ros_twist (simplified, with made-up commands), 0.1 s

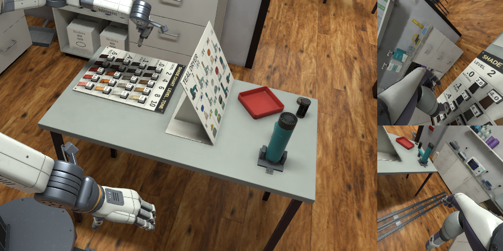R 418 -451 1087, 0 0 -100, 100 0 0, 96, tips 15 -12 123, 21 106 124, 4 106 125, -13 107 122, -28 104 102. L 635 449 954, -21 15 -96, -58 -81 0, 32, tips 15 -14 124, 15 -80 125, 7 -43 74, -10 -40 66, -22 -40 59. Base. Camera 388 -856 1827, 25 64 -72, 96 -27 9

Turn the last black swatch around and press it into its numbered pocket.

finished: true
